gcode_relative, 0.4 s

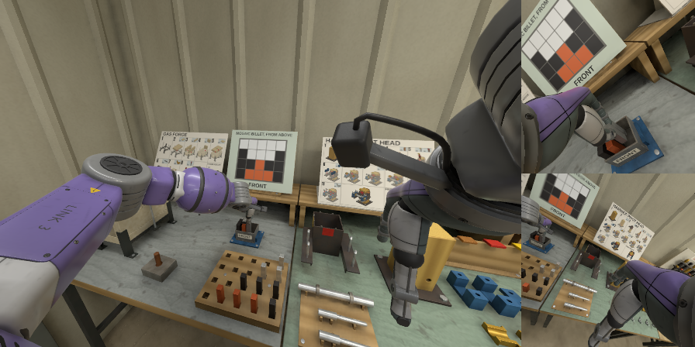R 409 -17 1102, 0 0 -100, 100 0 0, 96, tips 15 -12 123, 21 106 124, 4 106 125, -13 107 122. L 689 377 864, 12 15 -98, -95 -28 -16, 1, tips 15 -37 124, 16 -61 125, 7 -45 63, -10 -43 56. Base. Camera 188 46 1281, 82 46 -34, 49 -87 0

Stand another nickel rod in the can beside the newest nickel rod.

T2 G91 G1 X3.9 Y-2.9 Z-17.6 A4.1 B1.6 C0.3 S0.0
